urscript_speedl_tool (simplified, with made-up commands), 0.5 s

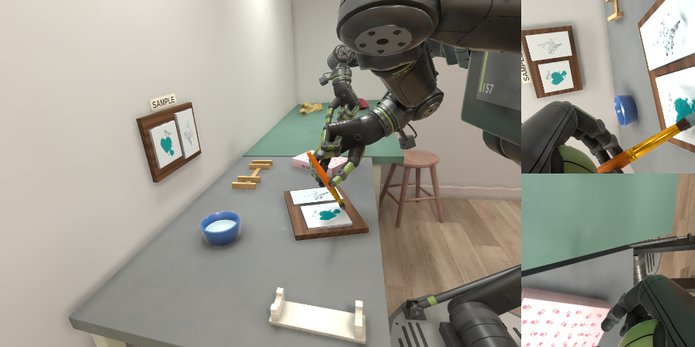R 207 222 890, -59 59 -56, 72 70 -3, 8, tips 15 30 125, 16 63 125, 7 44 75, -10 40 66, -22 39 59. L 103 223 491, -53 58 -62, 76 0 -65, 8, tips 15 -35 124, 25 -57 126, 6 -58 126, -10 -43 56, -22 -42 51. Base. Camera 341, -4 38 93, 99 11 0

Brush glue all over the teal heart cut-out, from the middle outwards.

right: speedl(in_tool([0.000, 0.000, 0.001, 0.00, 0.00, 0.00]), a=5)
right: rq_move(232)
right: set_thumb([0.000, 0.000, 0.000])
right: set_index([0.000, 0.000, 0.000])
right: set_middle([0.000, 0.000, 0.000])
right: set_ring([0.000, 0.000, 0.000])
right: set_little([0.000, 0.000, 0.000])
left: speedl(in_tool([-0.015, -0.046, 0.052, 0.00, 0.00, 0.00]), a=5)
left: rq_move(255)
left: set_thumb([0.000, 0.000, 0.000])
left: set_index([0.000, 0.000, 0.000])
left: set_middle([0.000, 0.000, 0.000])
left: set_ring([0.000, 0.000, 0.000])
left: set_little([0.000, 0.000, 0.000])
set_base([0.000, 0.000, 0.000])
